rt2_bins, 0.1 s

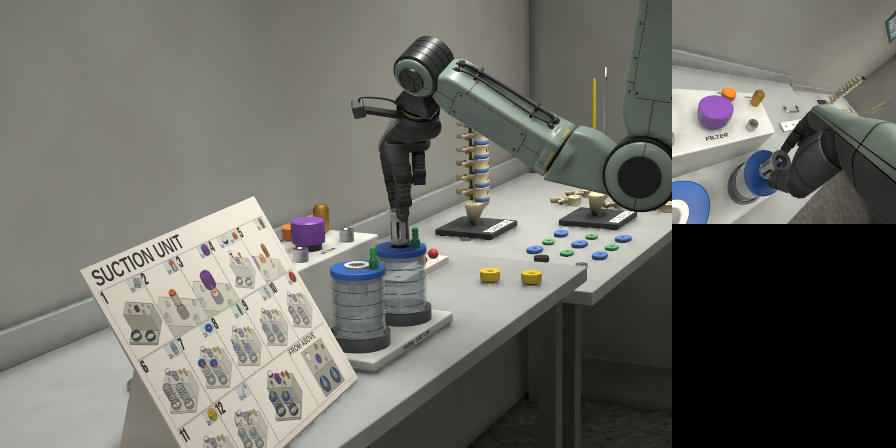R 510 -100 204, 0 1 -100, 47 -88 0, 18, tips 20 31 148, 20 83 150, 8 54 76, -14 52 67. Base. Camera -27 1564 568, 35 -91 -22, -93 -35 -4

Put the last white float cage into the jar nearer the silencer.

0 128 128 125 128 128 128 248 128 128 128 128 128 128 128 128 128 128 128 128 128 128 128
